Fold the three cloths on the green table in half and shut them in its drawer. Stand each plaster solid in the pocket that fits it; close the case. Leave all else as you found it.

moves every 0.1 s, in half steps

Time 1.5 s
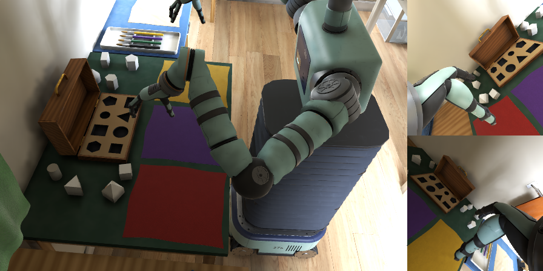C550 R492650507500600500400500503081t513490603i518589604m503590605e540614577 L472664414500600500600500497081t513510603i518411604m503410605e532654358

R503498501 L503496501
B497501500
B489502500
B479504500
L512492498 B469506500
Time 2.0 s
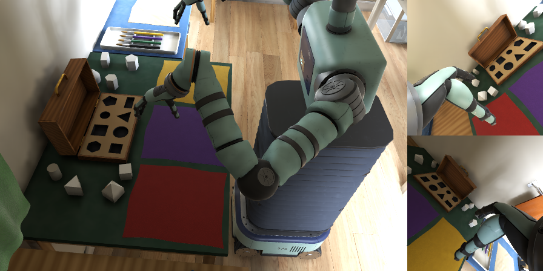C550 R497651506501600500400501503081t513490603i518589604m503590605e545614576 L477665413501600500600499497081t513510603i518411604m503410605e537653357

R514490497 B459508499
B451509499
B445510500
B441511500
B438512499
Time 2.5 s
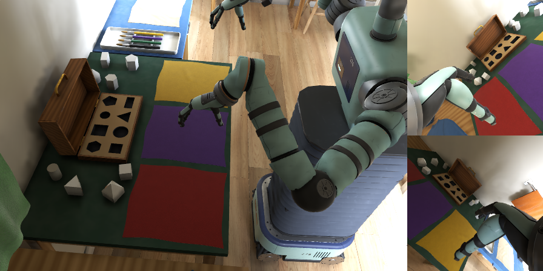C550 R528650499500600500400500503081t513490603i518589604m503590605e573614570 L507664407500600500600500497081t513510603i518411604m503410605e564653351

B437513499
B436513500
B439512500
B443510499
B449509499
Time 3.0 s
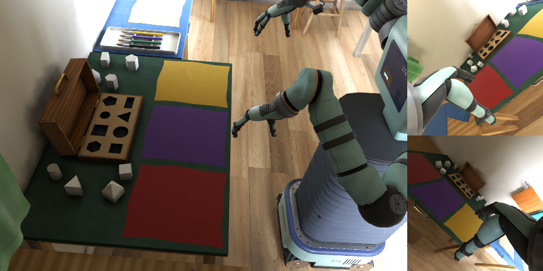C550 R562650491500600500400500504081t513490603i518589604m503590605e607614562 L541664399500600500600500497081t513510603i518411604m503410605e598654343

B456509500
B465507500
B474505500
B484503500
hold
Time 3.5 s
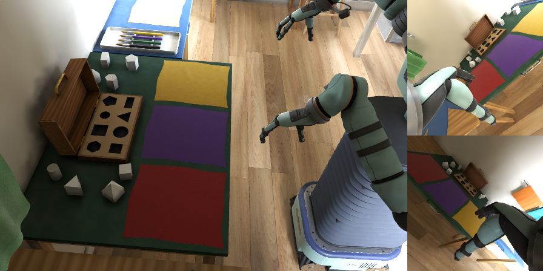C550 R577650488500600500400500504081t513490603i518589604m503590605e625615558 L556664396500600500600500497081t513510603i518411604m503410605e615654340

hold
hold
hold
hold
hold
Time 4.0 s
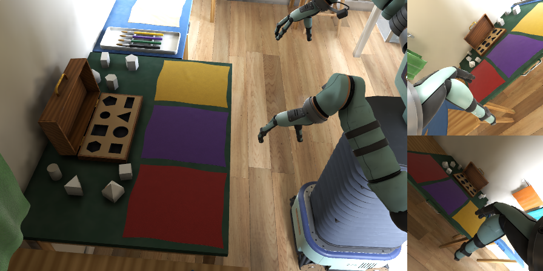C550 R576650488500600500400500503081t513490603i518589604m503590605e625614558 L555664396500600500600500497081t513510603i518411604m503410605e616654339

hold
hold
hold
hold
R503498501 L503498501
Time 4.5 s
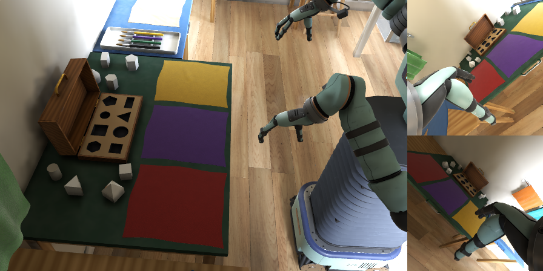C550 R576650488500600500400500504081t513490603i518589604m503590605e625614558 L555664396500600500600500497081t513510603i518411604m503410605e616654339

R503508501e497506499 L504508500e501492491
R502524499e494518500 L502524499e502488482
R500536500499500498500e489534500 L498538501499500498500e498500484
R496546501e488540502 L498546501e497510486
R498546501e488540502 L500546500e497516486
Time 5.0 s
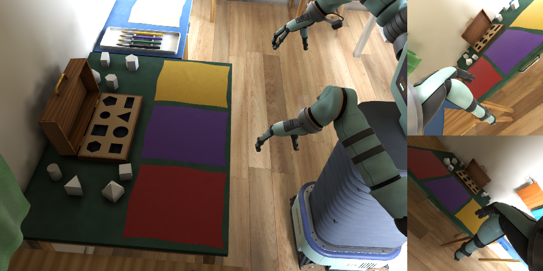C550 R575661488501600500400501504081t513490603i518589604m503590605e623621559 L555675396501600499600499497081t513510603i518411604m503410605e616653336

R502542499e486542503 L502540499e496522489
R504534500e487540501 L504534499e493524492
R504534500e488540502 L503534501e491526493
R503536501e484544502 L503536501e489530494
R503536501e484544502 L502534499e491528493
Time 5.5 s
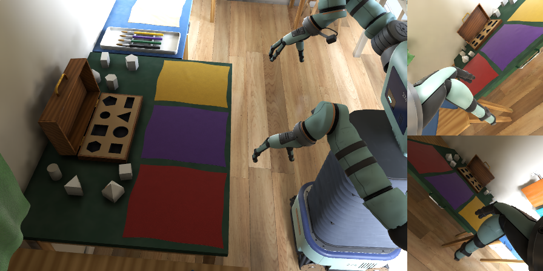C550 R575672488501600500400501504081t513490603i518589604m503590605e620632560 L555687396501600500600499497081t513510603i518411604m503410605e614660333

R503534501e484544502 L503534501e492528495
R504528499e485538501 L503528501e492526495
R506526500e487536501 L504524500e492524495
R507522502e487538501 L506522500e492524495
R504510500501500502500e489532500 L504508500501500502500e492518497
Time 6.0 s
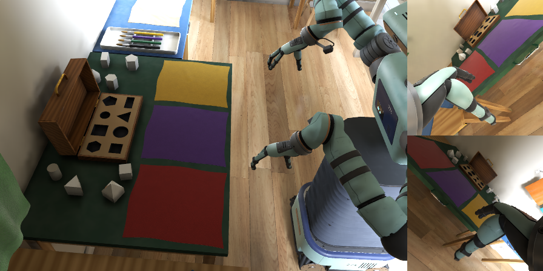C550 R576680488501600500400501504081t513490603i518589604m503590605e617643560 L555695396501600500600499497081t513510603i518411604m503410605e613666331

R504500500 L504496500e497502499
R504494500 Le500496500
hold
hold
hold
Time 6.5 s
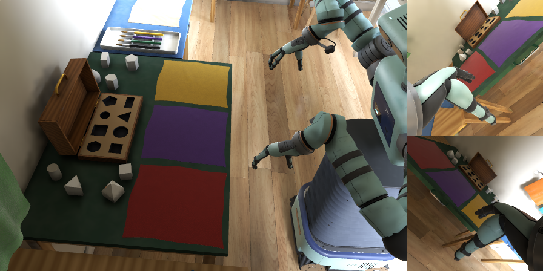C550 R576680488500600500400500504081t513490603i518589604m503590605e617644560 L556694396500600500600500497081t513510603i518411604m503410605e613666330

L503506507500500504500t500497501i500503501m500504500
L509512514502500510500t500491501i500509501m500509500
L515520522501500515500t500488501i500511501m500512500
L518526531500500522500t500488500i500512500m500512500
L519534540502500527500t500489500i500511500m500512500
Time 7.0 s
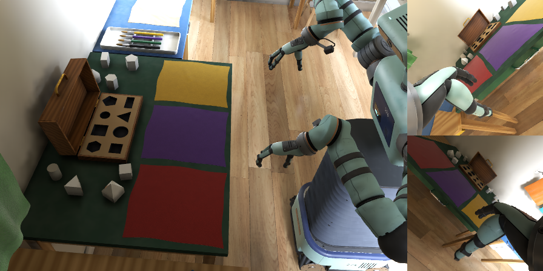C550 R576680488500600500400500504081t513490603i518589604m503590605e617644560 L558700402485599500599515497061t513498605i518424605m504423605e612669330

L517542545501502532500t500489500i500511500m500512500
L516546547501502532500t500493500i500503500m500502500
R502498499 L515546550501500532500t501480498i500512499m500506499
L514546553502502533500t500497500i500503500m500503500e465618543
L512548553502502533500t500489498i500509499m500506499e487674554
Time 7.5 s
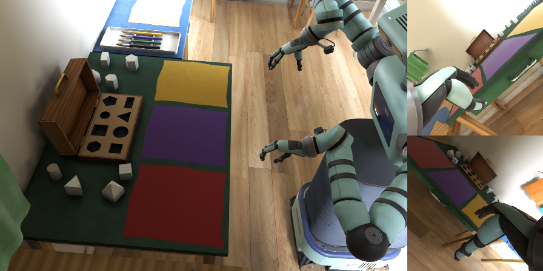C550 R576680488500600500400500504081t513490603i518589604m503590605e617644560 L560713416456590502590544495035t513482604i518436605m504433605e604688338

L510550548502500533500t499506500i500498500m500502500e502654555
L510550548502498533500e504600550
L507550553502500533500t500506501e501566547
L504550554502502533500e498548546
L497554555502502533500e494538547
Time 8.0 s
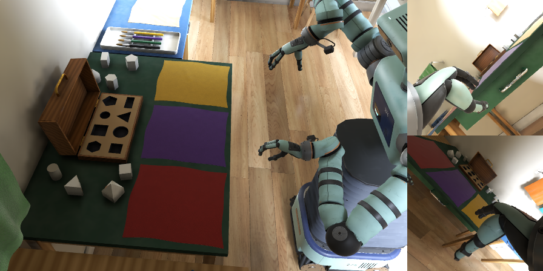C550 R576680488500600500400500504081t513490603i518589604m503590605e617644560 L561727430430572504572570497040t513487604i518435605m504435605e604716352

L489554556502500533500e490532551
L480552555502502533500
L476552554501502532500
L477546547502502527500
L481536539502502523500
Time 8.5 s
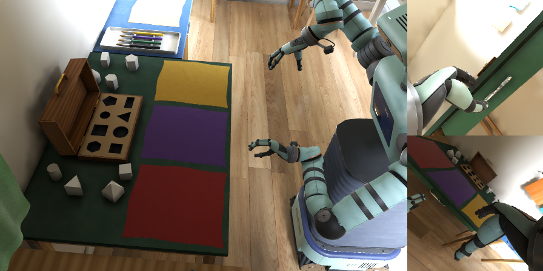C550 R576680489500600500400500504081t513490603i518589604m503590605e617644560 L554741445413548505548588497040t513487605i518435605m504435605e602725367

L485524527502502516500
L491514516502500510500
L496506506e494498513
hold
L502496499
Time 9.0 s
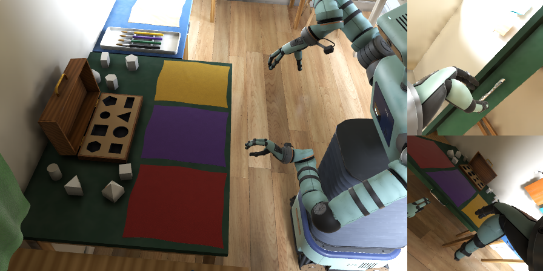C550 R576680489500600500400500504081t513490603i518589604m503590605e617644560 L552744448410542505542591498040t513487605i518435605m504435605e601727373

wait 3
L501496497
hold
L501496497
hold
hold
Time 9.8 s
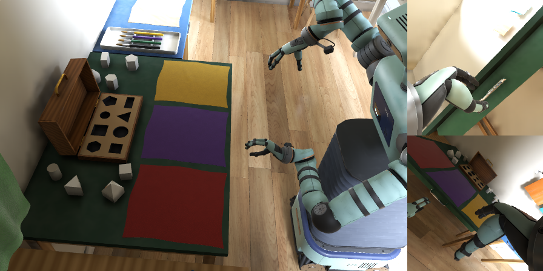C550 R576680489500600500400500504081t513490603i518589604m503590605e617644560 L552744448410543505543590498040t513487605i518435605m504435605e601727373

L497498499500500504500t500496500i500503500m500502500
L494500500500500511500t500494500i500505500m500504500
L484502502500500517500
L475504501502500521500i500504500m500504500
L466504500502500523500t500495499i500503500m500501500
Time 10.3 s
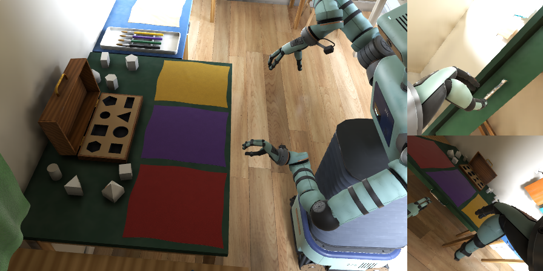C550 R576680489500600500400500504081t513490603i518589604m503590605e617644560 L548745448405531505531595498030t513481605i518439605m504439605e601727375

L462502502502502523500t501484496i500510498m500504499
L467500502500502517500t500498499i500502499m500501500
L470500501500500511500t501490497i500507498m500504499
L472498500t499508502i500495501m500500501e490492519
L475496501501500502500e489488517
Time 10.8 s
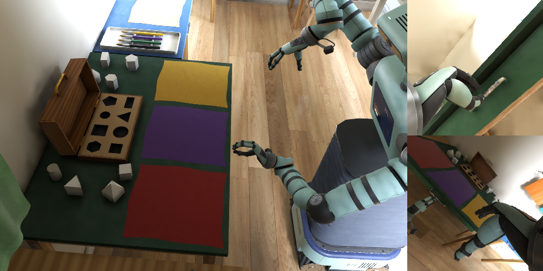C550 R576680489500600500400500504081t513490603i518589604m503590605e617644560 L538745449402518506518598499016t513472602i518446604m504442604e599727381

L475496501e491490514
L475498501
L477498500
L480496499
L489496500
